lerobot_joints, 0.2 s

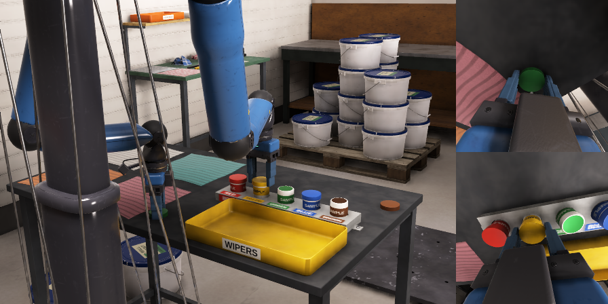R joints -22 11 88 0 -99 22, 475 -57 923, 0 0 -100, 0 -100 0, 51. L joints -25 -26 113 0 -86 -30, 249 138 863, 0 0 -100, -82 -58 0, 52. Torso joints 821. Base. Camera -801 -908 1485, 76 58 -30, 60 -80 -3
{"right_j1.pos": -21.9, "right_j2.pos": 10.9, "right_j3.pos": 87.7, "right_j4.pos": 0.0, "right_j5.pos": -98.5, "right_j6.pos": 21.7, "right_grip.pos": 55, "left_j1.pos": -24.8, "left_j2.pos": -26.5, "left_j3.pos": 112.7, "left_j4.pos": -0.1, "left_j5.pos": -86.3, "left_j6.pos": -30.0, "left_grip.pos": 55, "t1.pos": 820.8, "forward.pos": 0.0, "left.pos": 0.0, "turn_left.pos": 0.0}

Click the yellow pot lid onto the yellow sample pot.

{"right_j1.pos": -21.9, "right_j2.pos": 10.9, "right_j3.pos": 86.9, "right_j4.pos": 0.0, "right_j5.pos": -97.7, "right_j6.pos": 21.7, "right_grip.pos": 44, "left_j1.pos": -24.8, "left_j2.pos": -26.5, "left_j3.pos": 112.7, "left_j4.pos": -0.1, "left_j5.pos": -86.3, "left_j6.pos": -30.0, "left_grip.pos": 44, "t1.pos": 820.9, "forward.pos": 0.0, "left.pos": 0.0, "turn_left.pos": 0.0}
